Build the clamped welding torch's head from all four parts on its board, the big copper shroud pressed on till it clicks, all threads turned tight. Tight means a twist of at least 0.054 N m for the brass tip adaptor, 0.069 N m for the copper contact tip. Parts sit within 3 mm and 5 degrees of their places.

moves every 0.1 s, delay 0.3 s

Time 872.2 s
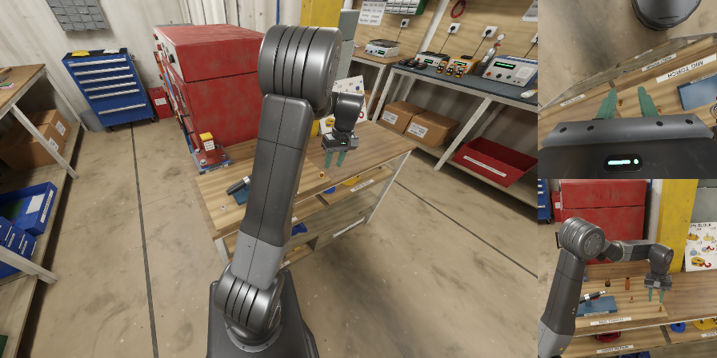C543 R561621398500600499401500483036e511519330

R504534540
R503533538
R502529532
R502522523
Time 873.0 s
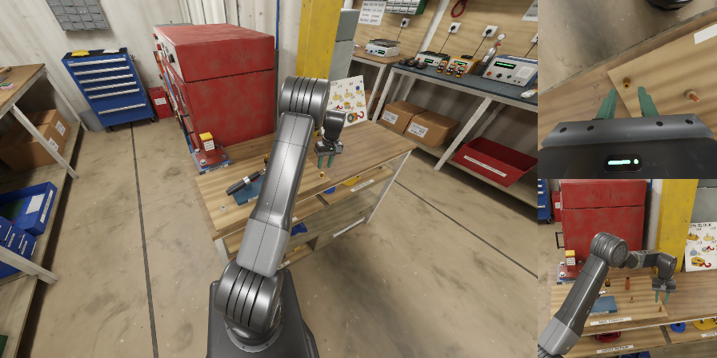C543 R565648428500600499401500483036e520543361

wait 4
R499498498
hold
hold
R499501499
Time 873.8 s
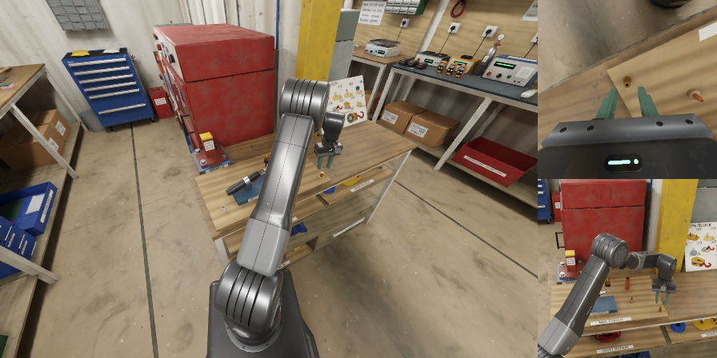C543 R565650429500600500401500483036e520545362

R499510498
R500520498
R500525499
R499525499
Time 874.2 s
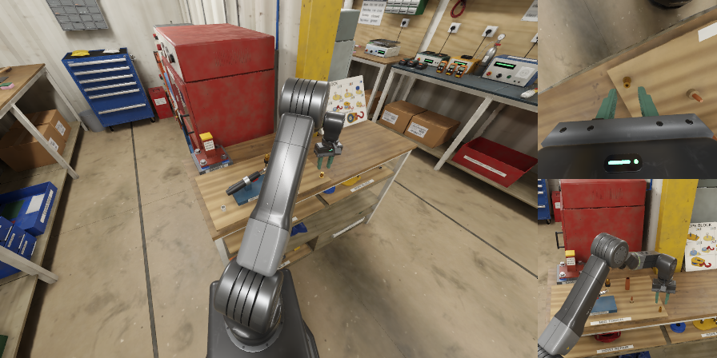C543 R565649429500600500401500483036e520545362

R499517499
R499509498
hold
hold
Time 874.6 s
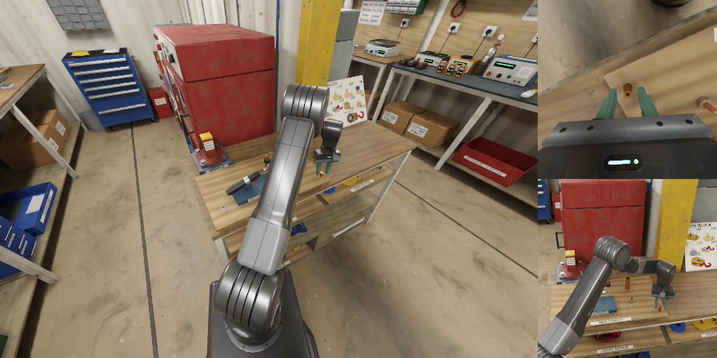C543 R565658429500600500401500483036e522549365

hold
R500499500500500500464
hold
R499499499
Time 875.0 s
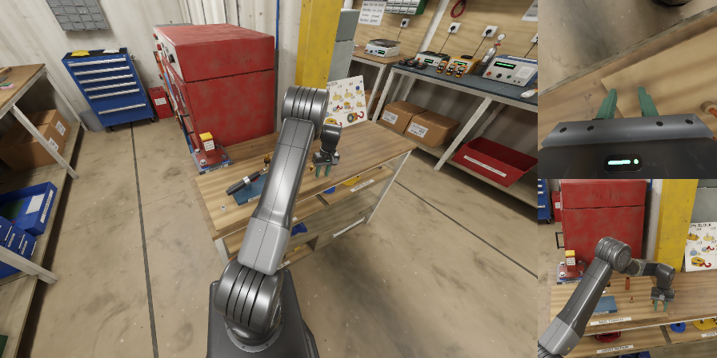C543 R565662429500600500401500483036e522550366

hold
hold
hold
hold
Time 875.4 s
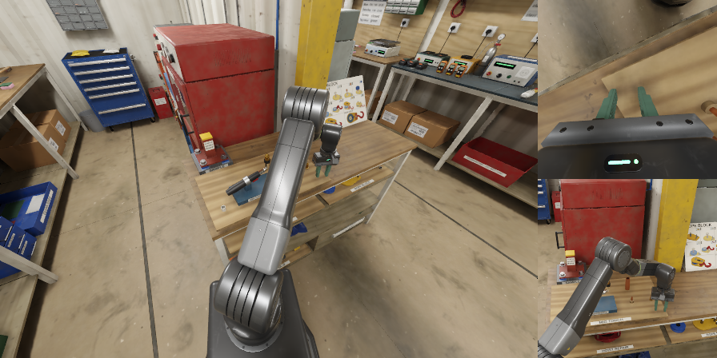C543 R565662429500600500401500483025e522550366

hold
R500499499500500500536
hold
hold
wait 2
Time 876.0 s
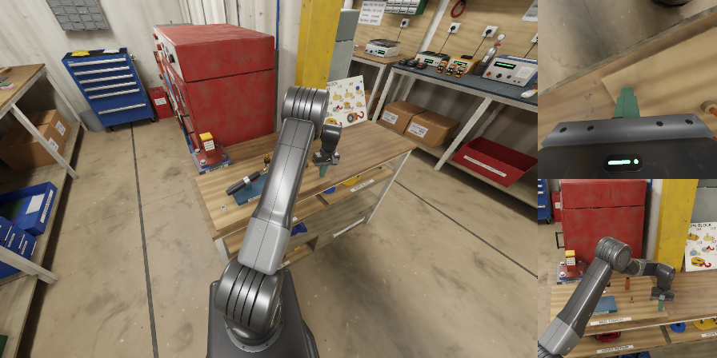C543 R565662429500600500401500483000e522550366

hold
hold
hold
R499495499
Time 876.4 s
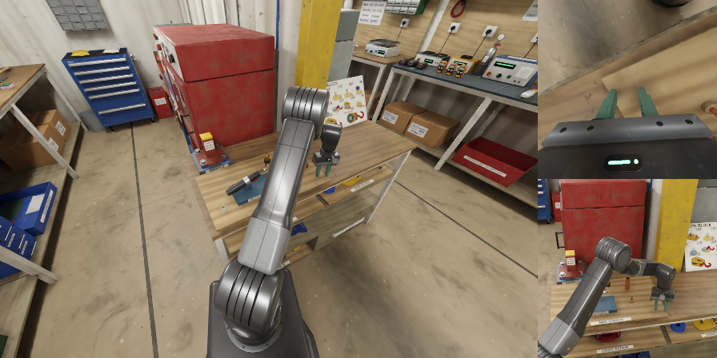C543 R565662429500600500401500483036e522550366

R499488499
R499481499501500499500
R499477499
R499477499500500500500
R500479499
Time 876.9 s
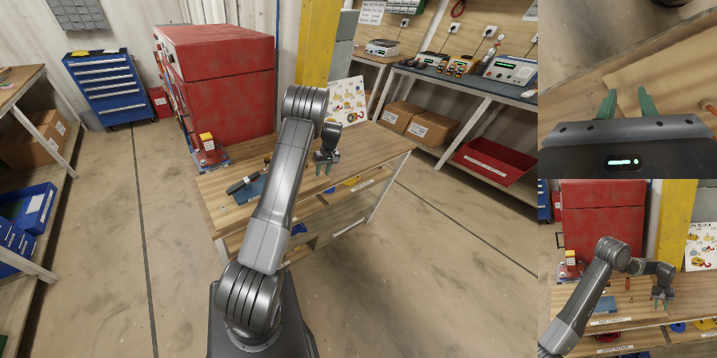C543 R565659429500600500401500483036e522549365

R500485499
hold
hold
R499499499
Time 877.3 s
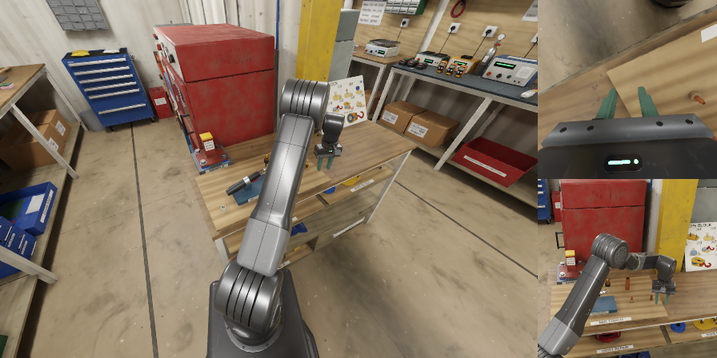C543 R565650429500600500401500483036e520545362

hold
R495498504
R486497514
R476497525
R469499534
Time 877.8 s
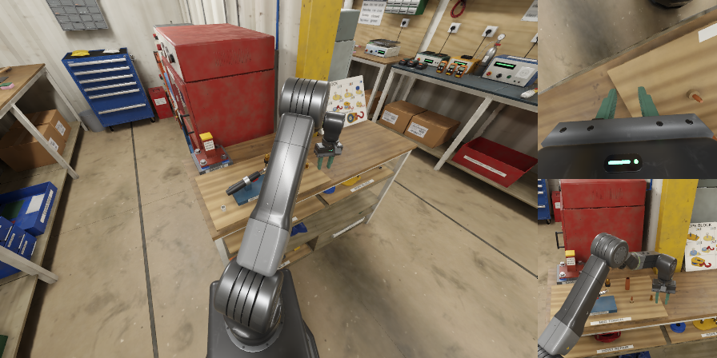C543 R565649429500600500401500483036e520544362

R470502533
R478506524
R487507513
R494506505
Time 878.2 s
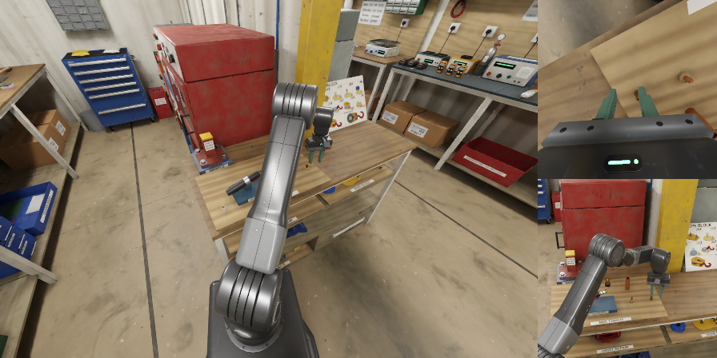C543 R556649439500600500401500483036e516548367

hold
hold
hold
R499508499
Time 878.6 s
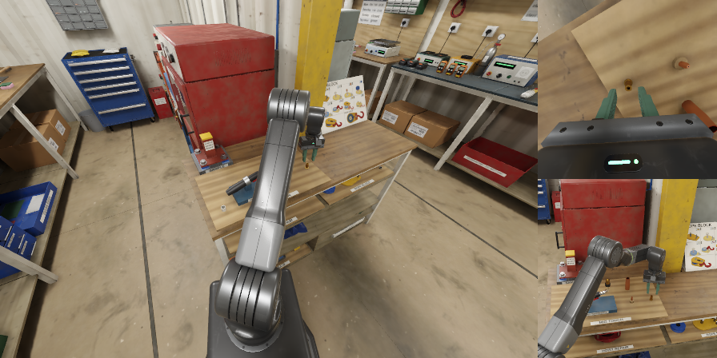C543 R550652446500600500401500483036e513553371

R498517499
R497521499
R498518499
R499513499
R500507499
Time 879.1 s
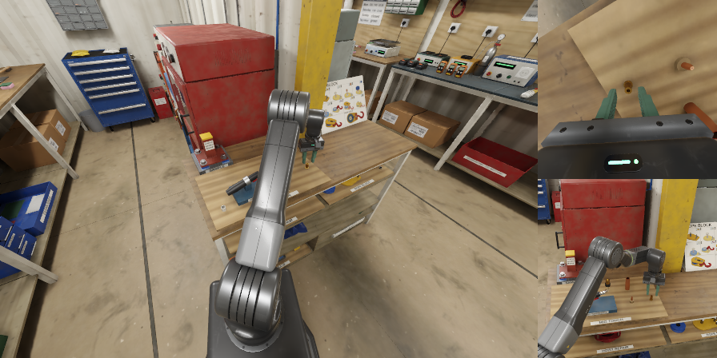C543 R550656446500600500401500483036e513555372

R500503499
hold
hold
R499498499501500500464
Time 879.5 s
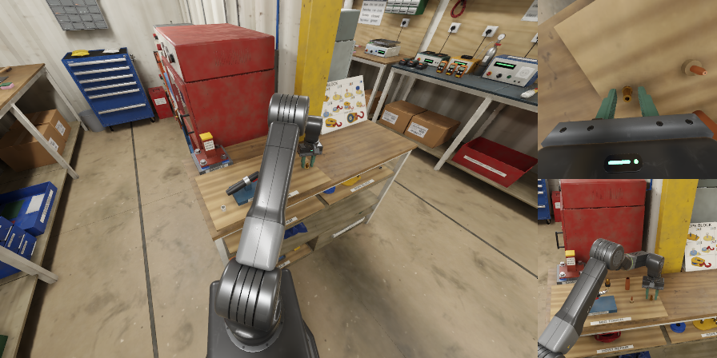C543 R549662446500600500401500483036e513557374

hold
R499498499500500500500
hold
hold
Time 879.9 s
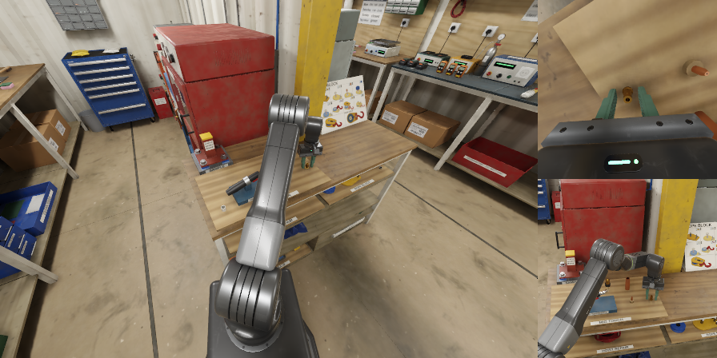C543 R549662446500600500401500483036e513557374

hold
hold
hold
R499493499500483500500
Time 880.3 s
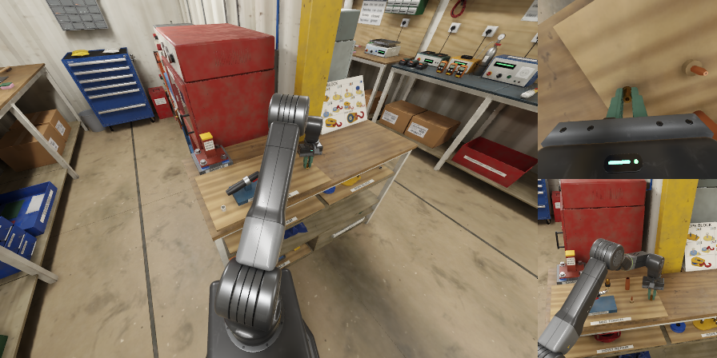C543 R549662446500600500401500483013e513557374

R497485498500465500500
R492473495500458500500
R487465491500459500500
R481459488500459500500
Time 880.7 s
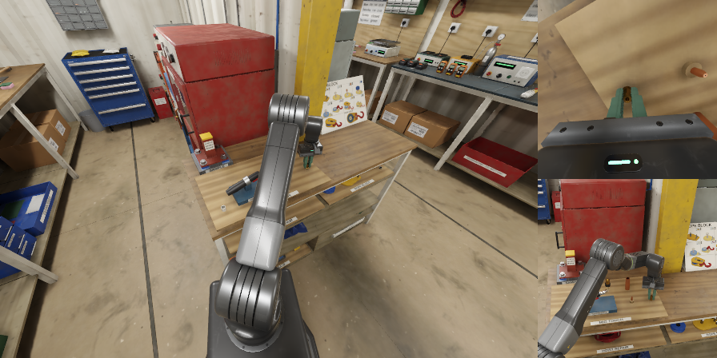C543 R549662446500600500402500481012e513557374

R476458485500458500500
R473459483500458500500
R471461482500458500500
R468463481500458500500
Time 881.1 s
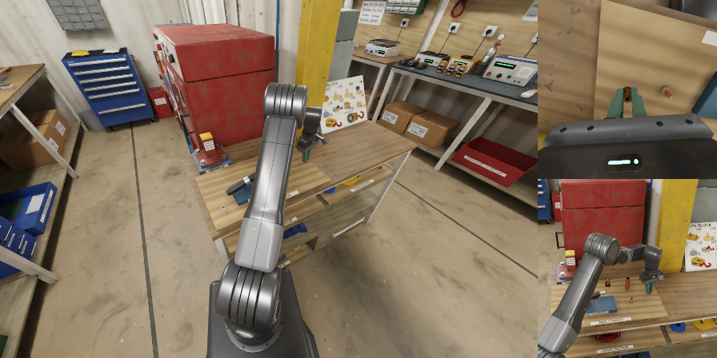C543 R544648443500600500436500423012e510548368

R467465479500458500500
R465468478500458500500
R463471477499458500500
R462474476499458500500
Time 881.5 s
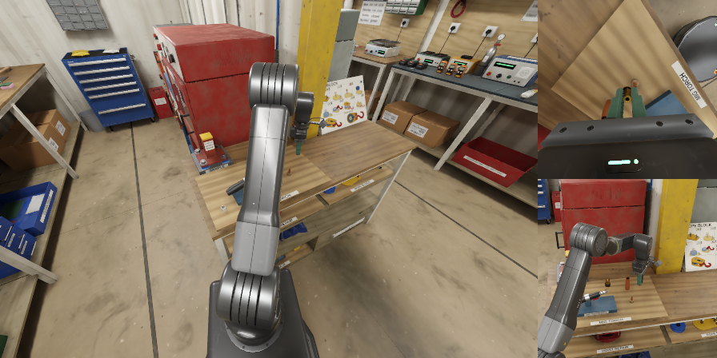C543 R532631436500600500494500400012e502535357

R461477476500459501500
R461481476500459501500
R462485477500458500500
R469491481500458500500
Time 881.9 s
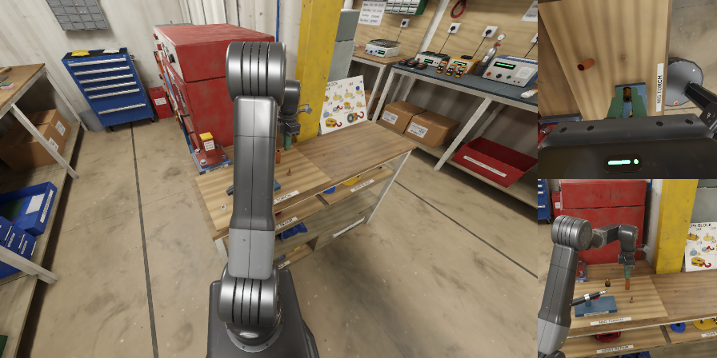C543 R517619427500600500553500415012e494524344

R478496486499461500500
R489500492499476501500
R496501497500491501500
R500501499
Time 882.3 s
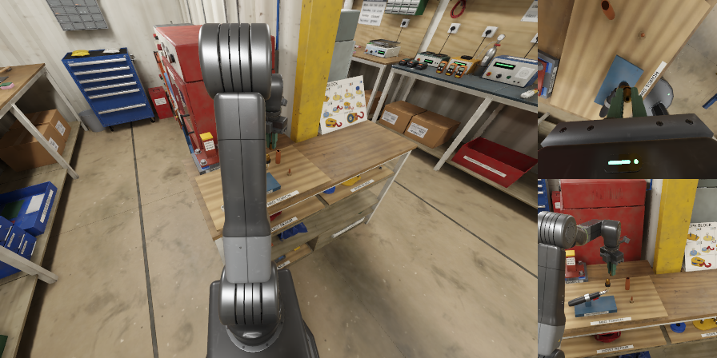C543 R502613418500600500593500462012e489518334

hold
hold
hold
hold
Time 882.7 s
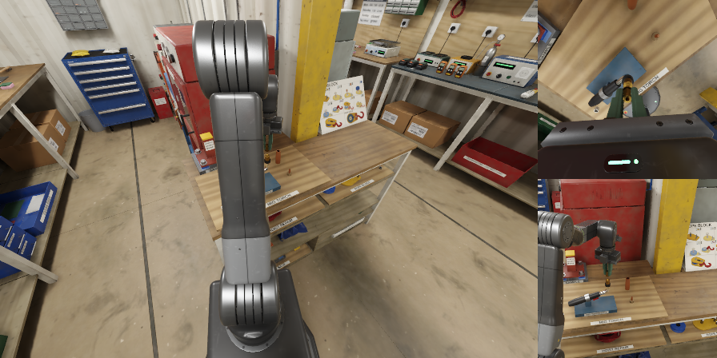C543 R499613416499600500599500483012e487517332

hold
R501500498
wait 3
R499504499
R499509498500499500500
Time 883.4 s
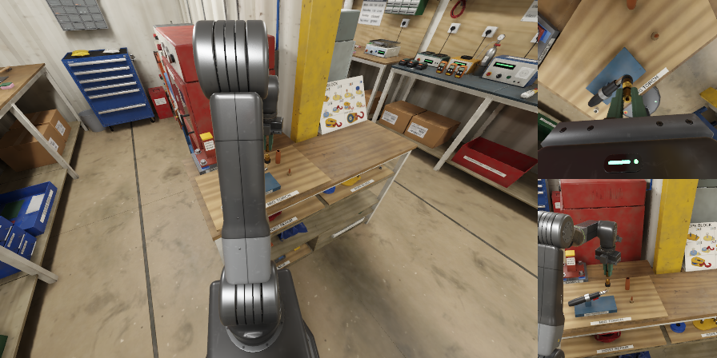C543 R499613416499600500599500483012e488517332

R500509498
R500506499
R500504499
R500504499500504499500
R500502499501523499500
